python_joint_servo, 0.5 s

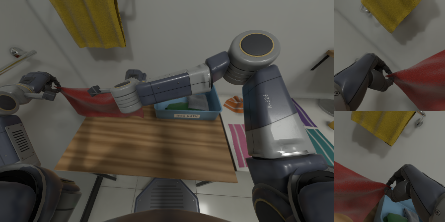R joints -9 109 -103 92 43 -83 108, 508 149 282, 46 14 -88, 88 3 47, 0, tips 16 39 123, 16 57 125, 6 45 63, -10 43 56, -22 41 51. L joints 79 47 -39 107 45 -69 -7, 498 493 282, 50 19 -84, -84 -12 -53, 0, tips 14 -39 123, 16 -56 124, 6 -45 62, -10 -43 56, -22 -42 51. Torso joints 502. Base. Head 0 52. Camera 108 2 616, 61 0 -79, 0 -100 0
right.servo_j([-0.152, 1.898, -1.794, 1.601, 0.746, -1.449, 1.877])
right.gripper.move(0.000)
right.move_thumb(0.016, 0.039, 0.123)
right.move_index(0.016, 0.057, 0.125)
right.move_middle(0.006, 0.045, 0.063)
right.move_ring(-0.010, 0.043, 0.056)
right.move_little(-0.022, 0.041, 0.051)
left.servo_j([1.385, 0.824, -0.684, 1.871, 0.783, -1.201, -0.124])
left.gripper.move(0.000)
left.move_thumb(0.014, -0.039, 0.123)
left.move_index(0.016, -0.056, 0.124)
left.move_middle(0.006, -0.045, 0.062)
left.move_ring(-0.010, -0.043, 0.056)
left.move_little(-0.022, -0.042, 0.051)
torso.move(0.502)
base.move(0.000, 0.000, 0.000)
head.move(0.000, 0.908)

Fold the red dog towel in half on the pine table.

right.servo_j([-0.150, 1.875, -1.813, 1.608, 0.735, -1.448, 1.865])
right.move_thumb(0.016, 0.046, 0.120)
right.move_index(0.018, 0.048, 0.121)
right.move_middle(0.006, 0.044, 0.063)
right.move_little(-0.021, 0.041, 0.051)
left.servo_j([1.394, 0.801, -0.691, 1.841, 0.800, -1.194, -0.165])
left.move_thumb(0.016, -0.046, 0.120)
left.move_index(0.017, -0.048, 0.121)
left.move_middle(0.006, -0.044, 0.063)
left.move_ring(-0.010, -0.043, 0.055)
left.move_little(-0.021, -0.041, 0.051)
